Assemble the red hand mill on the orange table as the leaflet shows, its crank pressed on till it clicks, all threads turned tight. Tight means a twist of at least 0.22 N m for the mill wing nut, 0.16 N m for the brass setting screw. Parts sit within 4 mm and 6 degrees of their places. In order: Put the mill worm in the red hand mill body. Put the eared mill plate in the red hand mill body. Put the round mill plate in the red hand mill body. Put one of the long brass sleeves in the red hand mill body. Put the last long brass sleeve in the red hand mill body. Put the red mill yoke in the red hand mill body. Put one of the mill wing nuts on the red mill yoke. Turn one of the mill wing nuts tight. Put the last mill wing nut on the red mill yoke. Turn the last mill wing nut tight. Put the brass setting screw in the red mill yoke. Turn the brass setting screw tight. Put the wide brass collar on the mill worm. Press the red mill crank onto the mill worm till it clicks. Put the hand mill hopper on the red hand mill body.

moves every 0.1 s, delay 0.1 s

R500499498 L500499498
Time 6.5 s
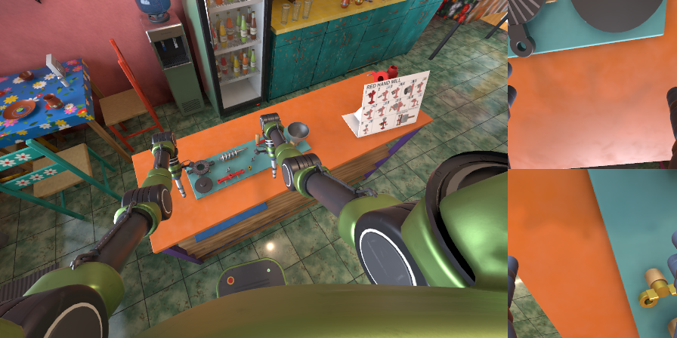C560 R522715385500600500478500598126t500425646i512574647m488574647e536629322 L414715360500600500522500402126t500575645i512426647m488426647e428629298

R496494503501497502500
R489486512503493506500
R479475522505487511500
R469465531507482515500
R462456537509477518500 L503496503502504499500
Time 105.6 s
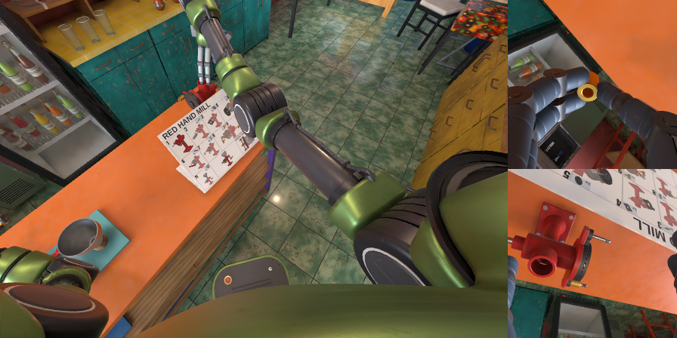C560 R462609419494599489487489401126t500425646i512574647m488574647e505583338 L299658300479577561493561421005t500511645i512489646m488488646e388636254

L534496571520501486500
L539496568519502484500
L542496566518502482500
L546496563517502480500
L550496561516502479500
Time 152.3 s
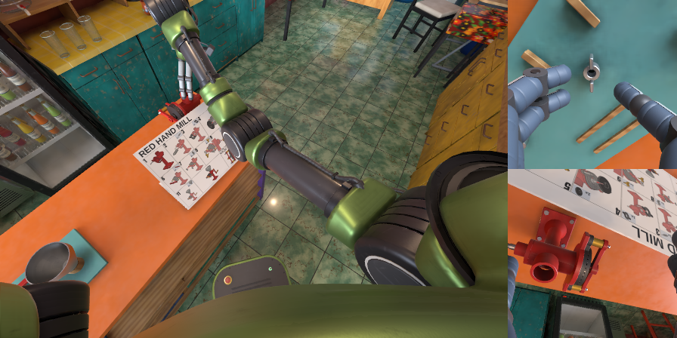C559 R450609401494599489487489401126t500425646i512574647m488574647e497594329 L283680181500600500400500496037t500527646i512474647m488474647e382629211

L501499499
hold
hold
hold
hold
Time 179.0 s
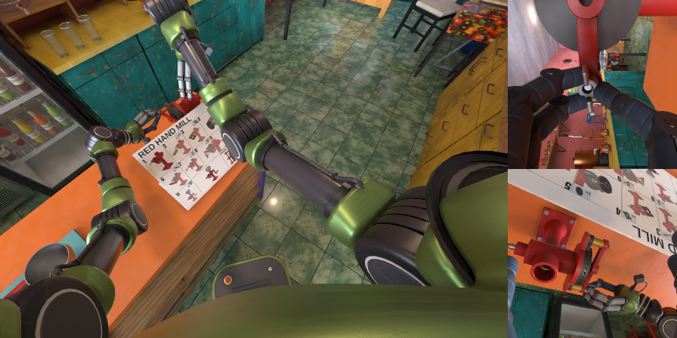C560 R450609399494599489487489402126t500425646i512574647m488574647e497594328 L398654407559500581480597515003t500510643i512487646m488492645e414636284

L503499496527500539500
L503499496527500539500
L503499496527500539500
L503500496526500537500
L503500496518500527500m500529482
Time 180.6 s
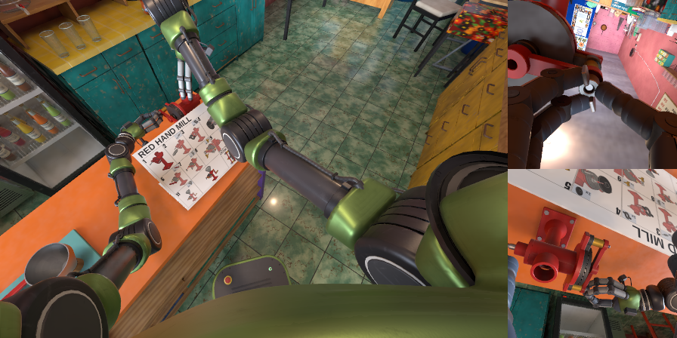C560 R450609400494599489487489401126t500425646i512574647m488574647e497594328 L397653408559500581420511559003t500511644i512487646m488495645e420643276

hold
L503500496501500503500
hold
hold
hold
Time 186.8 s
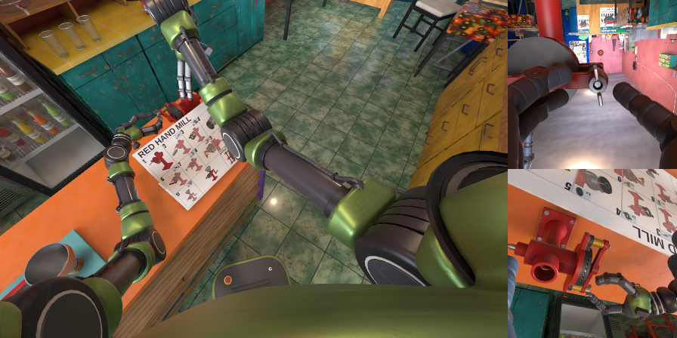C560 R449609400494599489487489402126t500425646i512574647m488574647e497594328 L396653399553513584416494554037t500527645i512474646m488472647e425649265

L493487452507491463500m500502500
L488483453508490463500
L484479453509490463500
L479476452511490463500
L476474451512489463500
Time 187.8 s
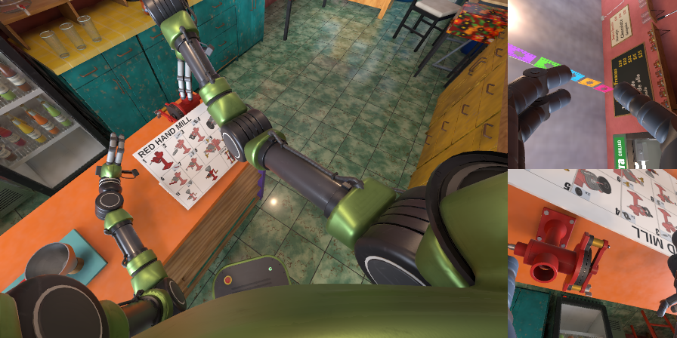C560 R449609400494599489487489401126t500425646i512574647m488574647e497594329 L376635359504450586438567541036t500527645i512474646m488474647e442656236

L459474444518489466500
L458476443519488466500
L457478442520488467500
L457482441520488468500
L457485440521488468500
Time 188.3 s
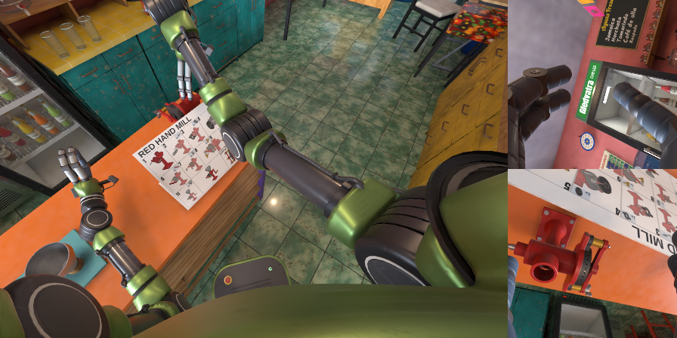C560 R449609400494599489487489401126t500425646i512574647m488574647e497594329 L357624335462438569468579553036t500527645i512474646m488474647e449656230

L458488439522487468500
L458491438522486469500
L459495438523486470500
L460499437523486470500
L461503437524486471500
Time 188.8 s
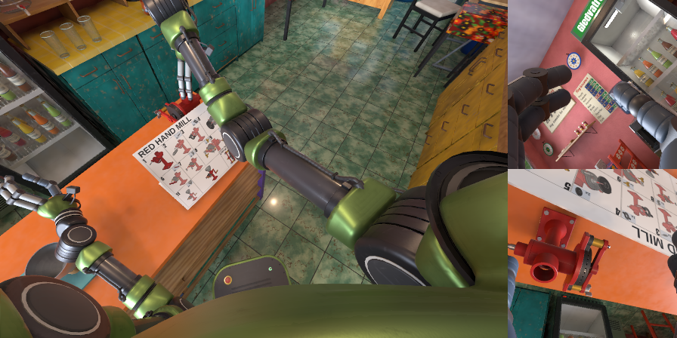C560 R449609400494599489487489401126t500425646i512574647m488574647e497594329 L337621309424448540491568572036t500527645i512474646m488474647e453656229

L463506437524485471500
L465510437525484472500
L467514437525483473500
L470517438525483474500
L472519439526482474500
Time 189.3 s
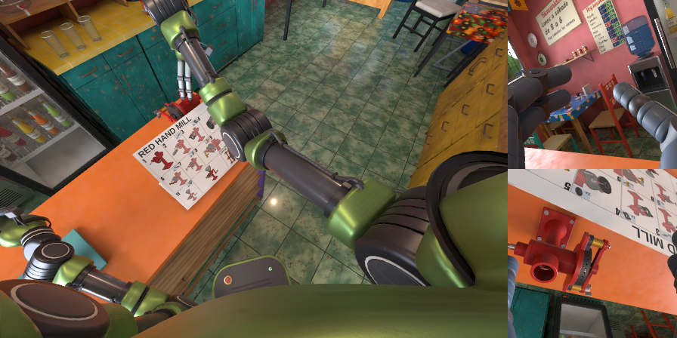C560 R449609400494599489487489401126t500425646i512574647m488574647e497594329 L320625281403477507496542591036t500527645i512474646m488474647e452656231

L475522440526482475500
L477525441526481475500
L480527442526481476500
L483528444526480477500
L486529446526479477500
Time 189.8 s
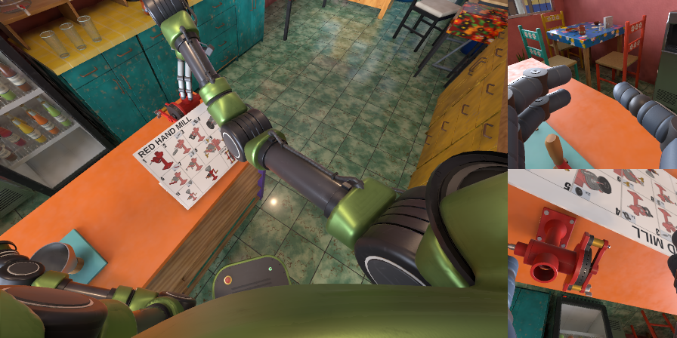C560 R449609400494599489487489401126t500425646i512574647m488574647e497594329 L309637256404516479481510598036t500527645i512474646m488474647e445656234

L488530448526478478500
L490530450526477479500
L492530452526477479500
L494530455526477480500
L495529458526476480500
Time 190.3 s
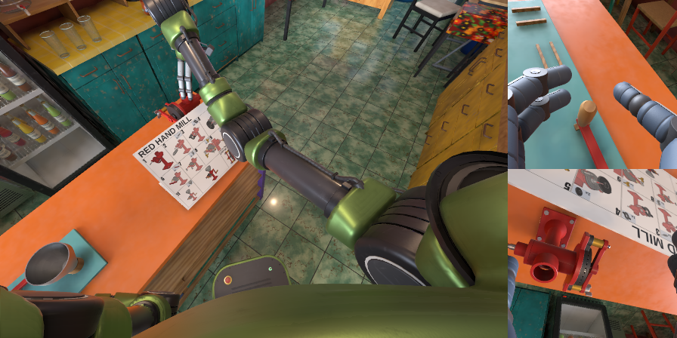C560 R449609400494599489487489401126t500425646i512574647m488574647e497594329 L304651234425556465450486585036t500527645i512474646m488474647e433656235

L497528461526476481500
L498527464525475481500
L499527467525475481500
L499526470524475481500
L499525474524475480500
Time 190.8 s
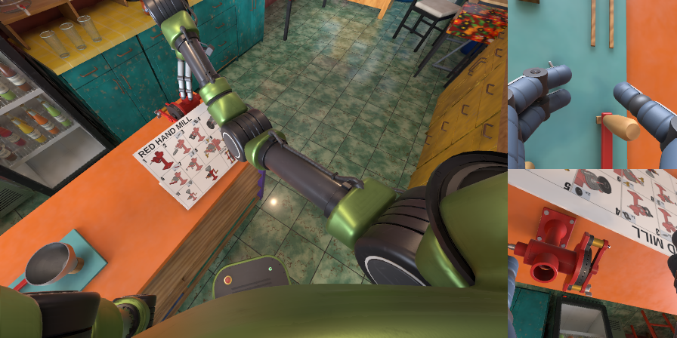C560 R450609400494599489487489401126t500425646i512574647m488574647e497594329 L303664219458586471419478554036t500527645i512474646m488474647e419653232

L500524478523475480500
L500523482522476481500
L501523487520479482500
L501523492516483485500
L502521496511488489500
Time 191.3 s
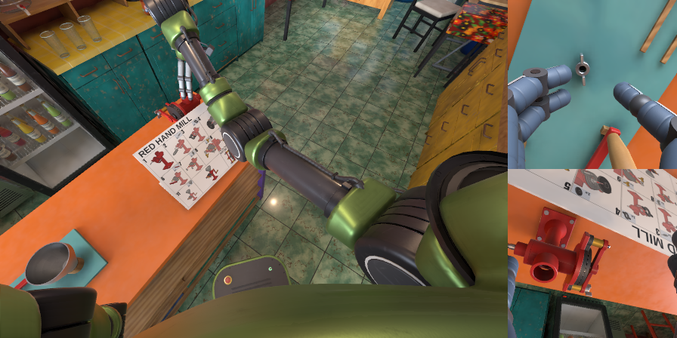C560 R450609400494599489487489401126t500425646i512574647m488574647e497594329 L303676211491599492402493518036t500527645i512474646m488474647e405648227

L502515498506494494500
hold
hold
L501499500
L501499500500500500500
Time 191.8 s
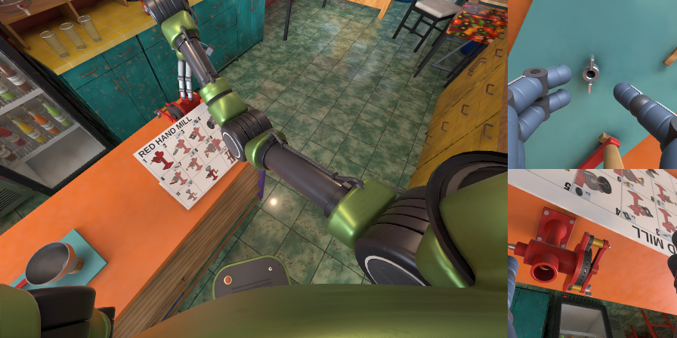C560 R450609400494599489487489401126t500425646i512574647m488574647e497594329 L304681211499600499400500510036t500527645i512474646m488474647e404647226

hold
L501502499t500495500i500505500m500506500
L500508499
L500513499t500495500m500506500
L500516500501499500500t500495500i500505500m500506500
L501515500t500495500i500505500m500506500
L501513500t500495500i500505500m500506499
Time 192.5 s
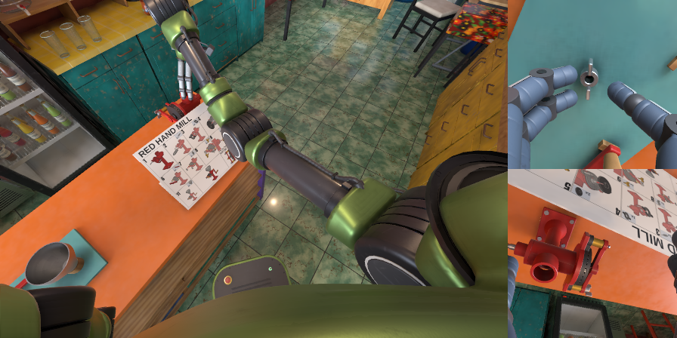C560 R450609400494599489487489401126t500425646i512574647m488574647e497594329 L303685211500600500400500509022t500520645i512480646m488482647e404647226

L501509499500500500500t500495500i500505500m500506499
Lt500495500i500505500m500506500
Lt500495500i500505500
Lt500501500i500502500m500499500
Lt500491496i500507497m500507497
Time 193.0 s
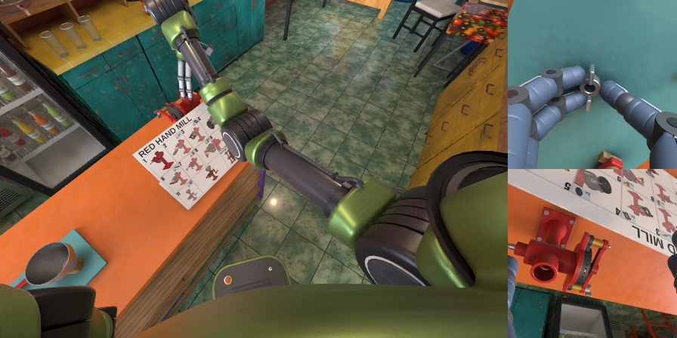C560 R450609400494599489487489401126t500425646i512574647m488574647e497594329 L303688211500600500400500509010t500514646i512486647m488488647e404647226

Lt500482491i500514494m500514493
Lt500481490i500514493m500515493
Lt500484493i500514494m500512495
L502497500i500515494m500512495
L502487501i500516493
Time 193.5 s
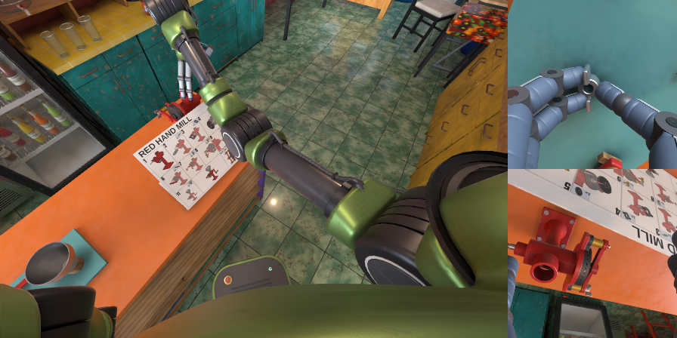C560 R450609400494599489487489401126t500425646i512574647m488574647e497594329 L303688211500600500400500509005t500511644i512487646m488491646e405647226

L504476504500501502500t500484493m500513494
L508464515501505505500
L515458529503509509500t500484492i500517493
L521456544504514512500t500483492m500514494
L527457555505518513500t500481490i500519491m500516492
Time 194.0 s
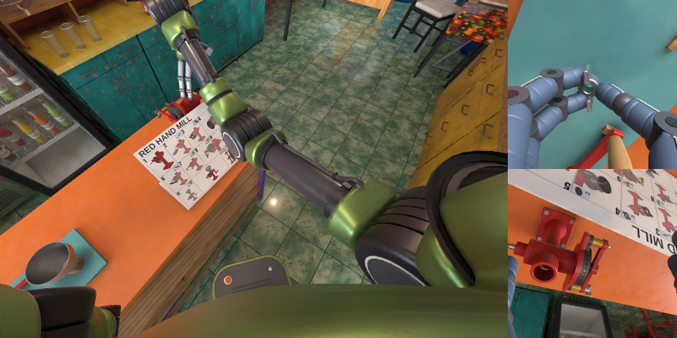C559 R450609400494599489487489401126t500425646i512574647m488574647e497594329 L306677218493600502401493515005t500511644i512487646m488491645e410650229

L530460562506521513500t500479489i500521490m500517492
L532464565507523513500
L534469566507524512500
L535472566507525512500
L537475567508526511500
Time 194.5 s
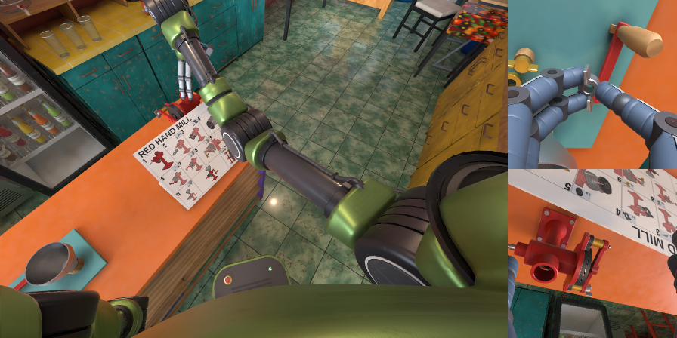C560 R450609400494599489487489401126t500425646i512574647m488574647e497594329 L318661244477596515414473543005t500511644i512487646m488491645e423654233

L538477567508526510500
L539480567509527510500
L540482566509528509500
L542484566510528509500
L544485565511528508500
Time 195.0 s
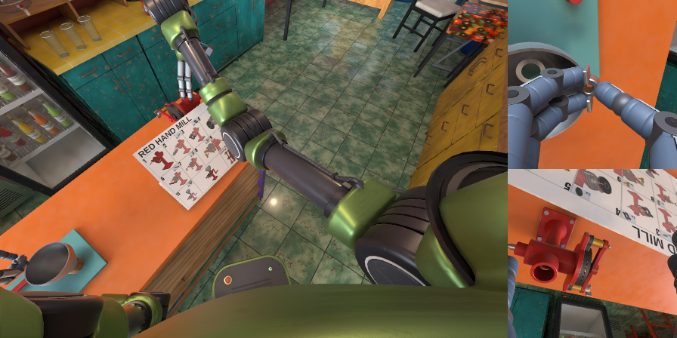C560 R449609400494599489487489401126t500425646i512574647m488574647e497594329 L334652273472589535442455568005t500511644i512487646m488491645e434656235

L546487565512528507500
L547489564512529507500
L548491563513529506500
L549492561514529505500
L550494560516529503500
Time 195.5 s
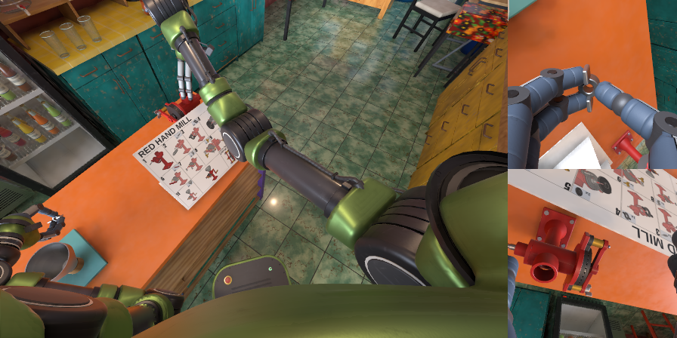C560 R449609400494599489487489401126t500425646i512574647m488574647e497594329 L354647301483579559478439576005t500511644i512487646m488491645e440656235

L552496560517528502500
L553498559518528500500
L554500558519527499500
L554502558520527497500t500480490i500522489
L554505558521525495500
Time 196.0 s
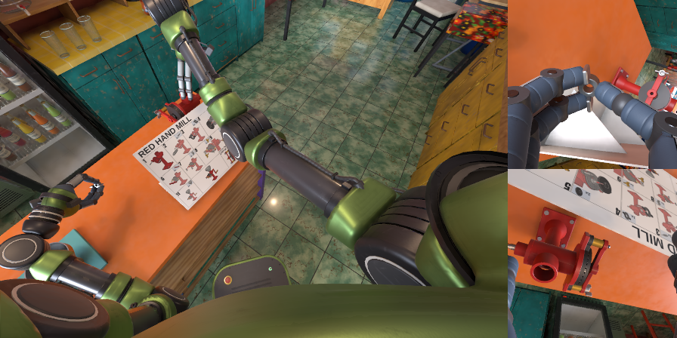C560 R449609400494599489487489401126t500425646i512574647m488574647e497594329 L377645327510562578508422562005t500511644i512487646m488491645e441656235

L553508558522524492500
L553511559522522490500
L551514560521520488500
L549517562520517487500
L547519563519514486500
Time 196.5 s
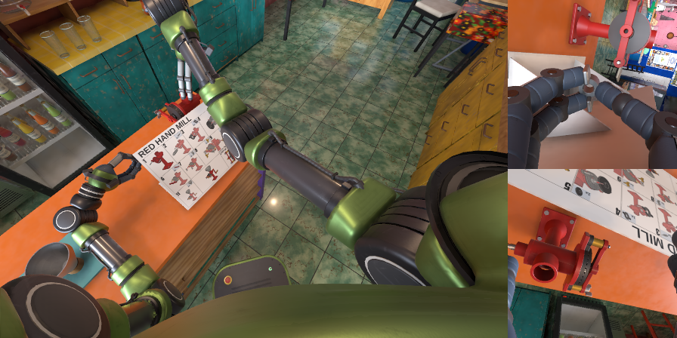C560 R449609400494599489487489401126t500425646i512574647m488574647e497594329 L400649352543533584513406531005t500511644i512487646m488491645e436656242

L544519564518511487500
L541513563517508490500
L537506560516505493500
L531499549512503497500
L524497536507501499500
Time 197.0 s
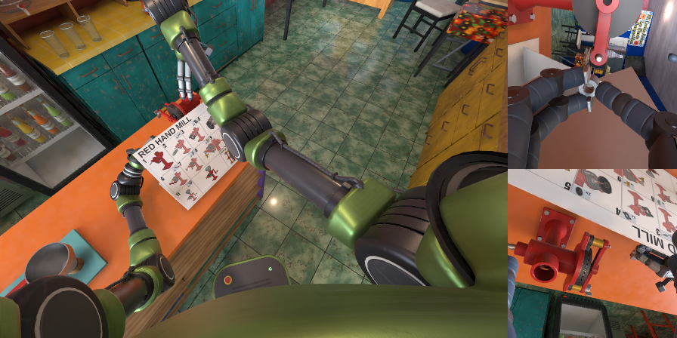C560 R449609400494599489487489401126t500425646i512574647m488574647e497594328 L418654378558504581500400504005t500511644i512487646m488491645e428651260

L515496520
hold
hold
hold
hold
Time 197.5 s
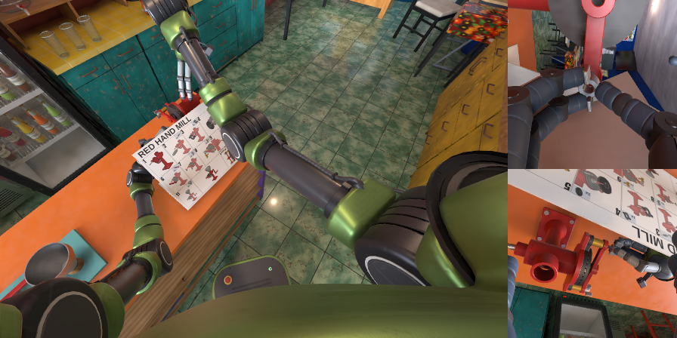C560 R449609400494599489487489401126t500425646i512574647m488574647e497594328 L423653385559500581500400500005t500511644i512487646m488491645e428650265

hold
hold
L502498499502499505500
L502498499503499509500
L503497500504498512500
L503497500503498511500t500481491i500522489
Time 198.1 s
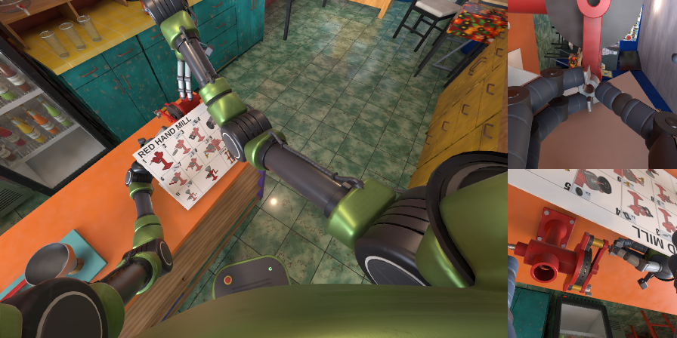C560 R449609400494599489487489401126t500425646i512574647m488574647e497594328 L423653385557503582508400498005t500511644i512487646m488491645e428650264

L504498501502498508500
L504499502
L505499504501500502500
L504499504502500503500
L504499502510500514500
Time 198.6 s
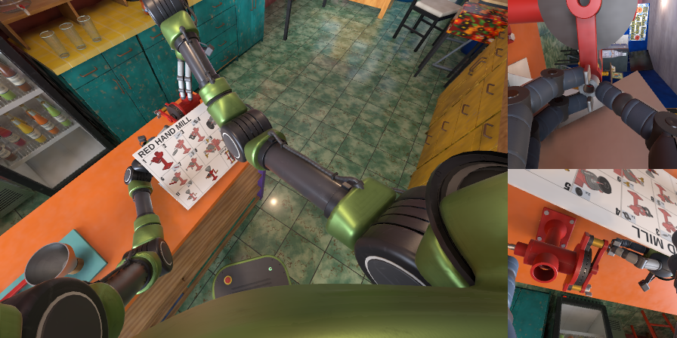C560 R449609400494599489487489401126t500425646i512574647m488574647e497594328 L424653387556505583516401495005t500511644i512487646m488492645e428650265

L504499500519500527500
L503500499526500537500
L503500499529501541500
L503500499530501542500
L503500499530501543500
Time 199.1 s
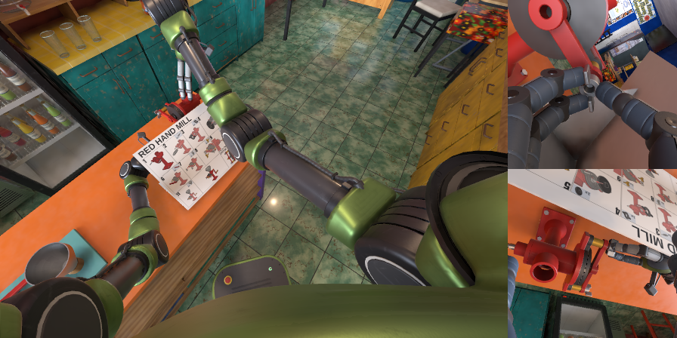C560 R449609400494599489487489401126t500425646i512574647m488574647e497594328 L425653387554502584558427465004t500511644i512487646m488492645e424647271

L503500499530501543500
L503500499529501541500
L503500499521501529500
L503499499511501516500
hold
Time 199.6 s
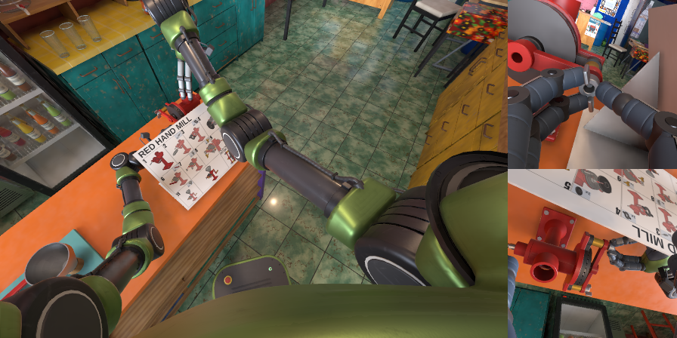C560 R450609400494599489487489401126t500425646i512574647m488574647e497594328 L425654387554499584582478447004t500511644i512487646m488492645e422645274

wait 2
Lt500485493i500518492m500512495
Lt500495498i500506498m500504499
Lt500501500i500499500m500499500
Lt500502500i500498500m500498500
Lt500503500i500498500m500497500
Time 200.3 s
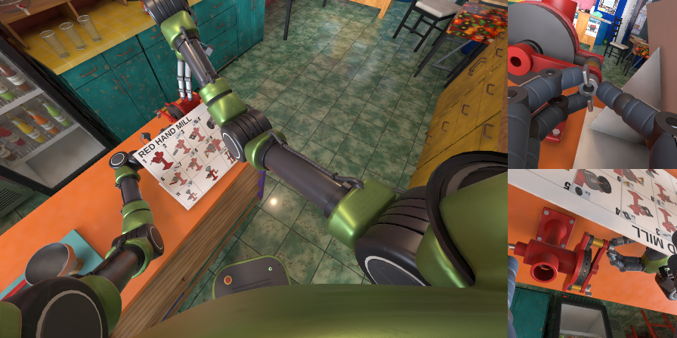C560 R450609400494599489487489401126t500425646i512574647m488574647e497594328 L425654387554499584582480447008t500513644i512484646m488490646e422645274

Lt500504500i500497500m500496500
Lt500513501i500488500m500484500
Lt500514501i500484499m500478500
Lt500512501i500488500m500481500
Li500496500m500493500
